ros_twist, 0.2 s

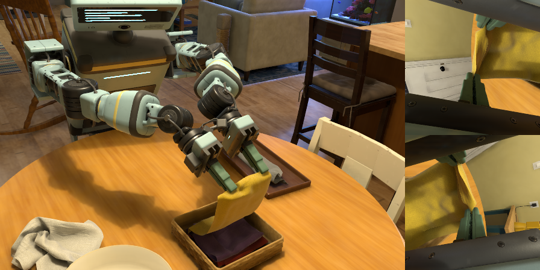R 859 -21 200, 85 23 -48, 51 -10 86, 2. L 848 75 215, 86 12 -50, -51 9 -85, 3. Base. Camera 1450 -469 717, -75 47 -47, 51 86 5

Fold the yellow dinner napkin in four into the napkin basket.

right_twist: {linear: {x: 0.051, y: -0.003, z: -0.068}, angular: {x: 0.03, y: -0.20, z: -0.02}}
right_gripper: {position: 0.003}
left_twist: {linear: {x: 0.049, y: 0.001, z: -0.069}, angular: {x: 0.04, y: -0.20, z: -0.04}}
left_gripper: {position: 0.000}
cmd_vel: {linear: {x: 0.000, y: 0.000}, angular: {z: 0.00}}
